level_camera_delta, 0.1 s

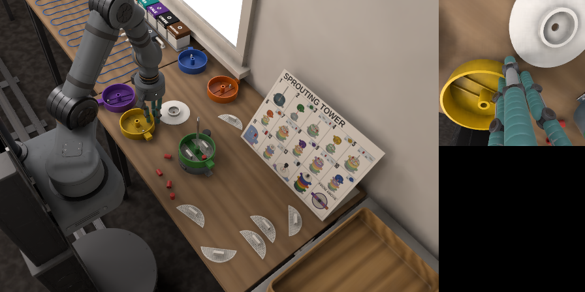R -165 1070 916, 0 100 0, 88 0 47, 24. Base. Camera 1092, 6 80 60, 100 -8 0

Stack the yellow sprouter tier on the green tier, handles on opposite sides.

R500500500500500500476
